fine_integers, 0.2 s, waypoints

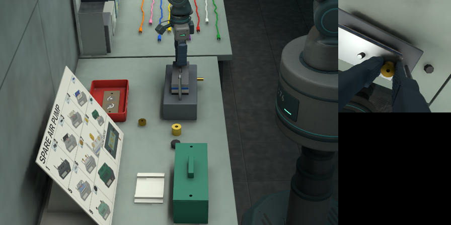R 460 -221 131, 0 0 -100, -18 -98 0, 23. Camera 965 1348 1146, -22 -77 -60, -95 30 -2
45970,-22059,13073,-31269,2793,-12,2303

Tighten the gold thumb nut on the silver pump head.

46011,-22104,13036,-31272,2767,49,3803
